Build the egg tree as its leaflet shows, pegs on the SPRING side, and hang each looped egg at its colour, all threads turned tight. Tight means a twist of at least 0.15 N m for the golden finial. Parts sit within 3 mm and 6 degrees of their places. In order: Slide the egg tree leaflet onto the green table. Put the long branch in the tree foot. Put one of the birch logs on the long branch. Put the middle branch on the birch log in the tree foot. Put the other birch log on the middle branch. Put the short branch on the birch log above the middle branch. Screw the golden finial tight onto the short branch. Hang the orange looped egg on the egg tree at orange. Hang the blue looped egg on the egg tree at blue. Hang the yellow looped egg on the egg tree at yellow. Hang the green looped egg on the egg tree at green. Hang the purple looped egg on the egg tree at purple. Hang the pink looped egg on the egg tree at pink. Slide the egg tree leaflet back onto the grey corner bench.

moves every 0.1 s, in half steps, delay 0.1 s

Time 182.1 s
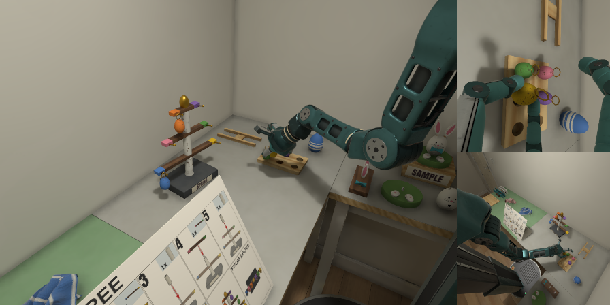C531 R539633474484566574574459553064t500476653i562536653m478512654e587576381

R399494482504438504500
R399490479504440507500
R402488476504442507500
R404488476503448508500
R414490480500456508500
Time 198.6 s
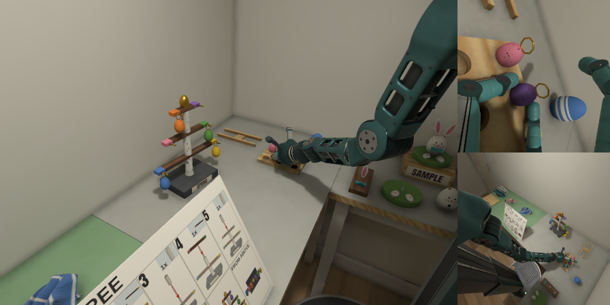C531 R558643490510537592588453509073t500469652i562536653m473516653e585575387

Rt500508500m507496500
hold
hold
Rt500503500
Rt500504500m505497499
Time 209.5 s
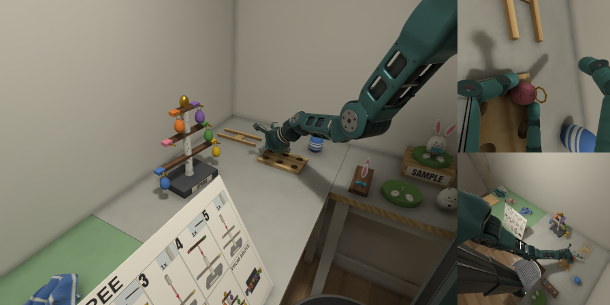C531 R545643498501562579587460530072t500470652i562536653m473515653e580570403

Rt500503500
Rt500504500m505497499
Rm506496498
Rt500506499m508495497
Rt500506498m509495496
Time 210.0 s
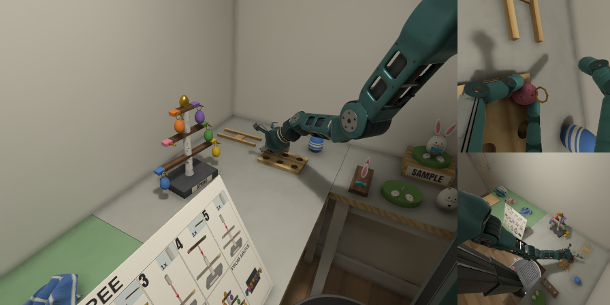C531 R545643498501562579587460530065t500476653i562536653m478513653e580570403

Rt500507496m510494495
Rt500507495m511494494
hold
hold
hold
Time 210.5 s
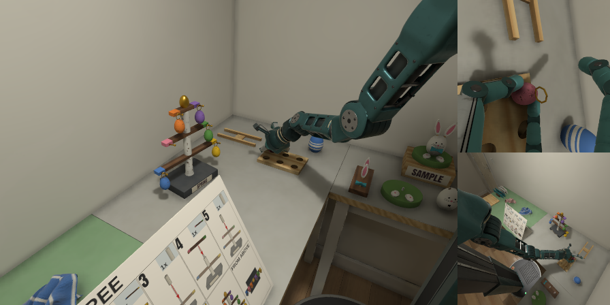C531 R545643498501562579587460530064t500475652i562536653m480512652e580570403

R500488500
R500478500
R500474500
R500476500
R500486500
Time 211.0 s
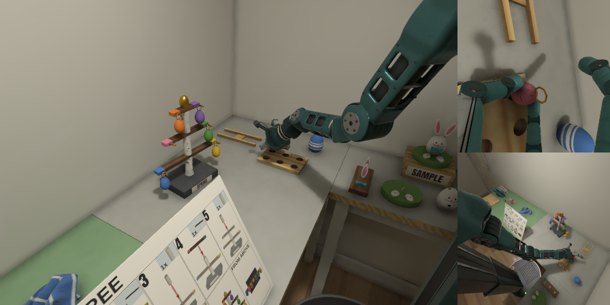C531 R545639498501562579587461530064t500475652i562536653m480512652e581571401

hold
R500500500
hold
R497498497500498500500
R488494483501488499500
R475488468503476494500
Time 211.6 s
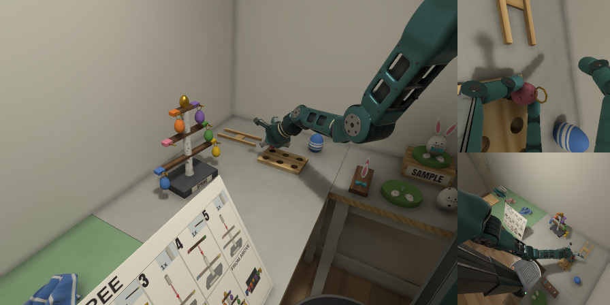C531 R544637497499562579586460533064t500475652i562536653m480512652e581571399

R459478448504462490500
R447470434505450489500
R438470423505444489500
R435470420505444491500
R434472422504446493500
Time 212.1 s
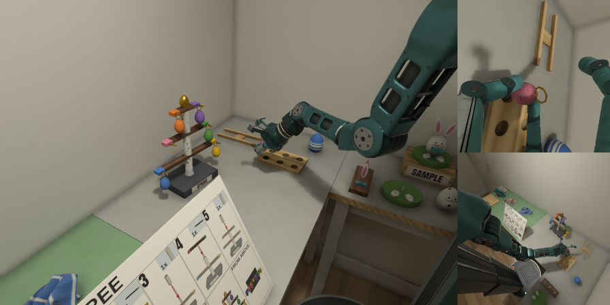C531 R531631481473560576563451560064t500475652i562536653m480512652e583574390

R432474423504446493500
R431476422504448496500
R430476423503450497500
R428478422500452497500
R425480425499454499500
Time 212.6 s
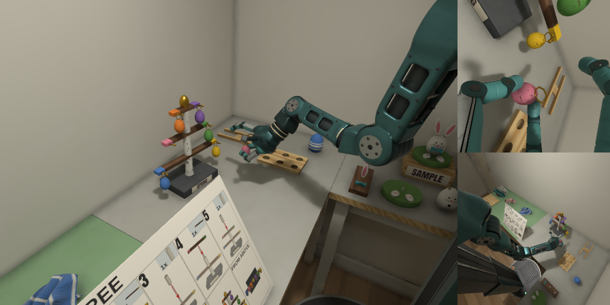C531 R510623457442560555522447581064t500475652i562536653m480512652e583575384

R424480426497456500500
R424478429497458500500
R421476432496462502500
R420474433492466503500
R419468438487472502500
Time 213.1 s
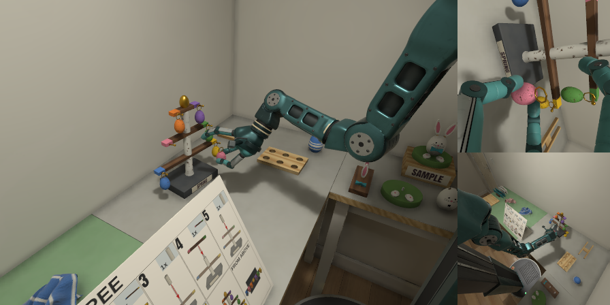C531 R491618439427560531494449586064t500475652i562536653m480512652e578574387

R417464442486476500500
R416462452484482502500
R420464466484486502500
R434476485489492500500
R455488501492498500500
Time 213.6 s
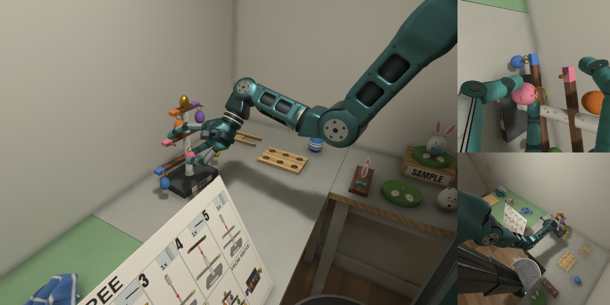C531 R468608425422562509479460589064t500475652i562536653m480512652e561567395

R478496506
hold
R500500500
hold
R499502501
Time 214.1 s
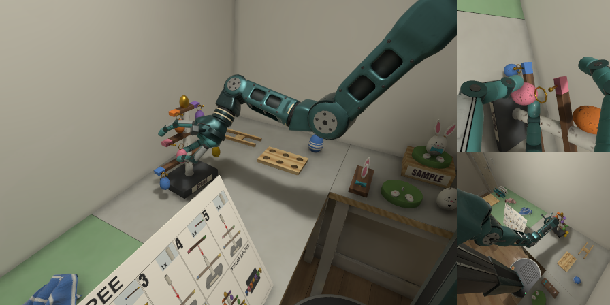C531 R465608426422562508479462590064t500475652i562536653m480512652e558566397

R489506509500498500500
R479508519
R475508521
R477506519501500499500
R479504516
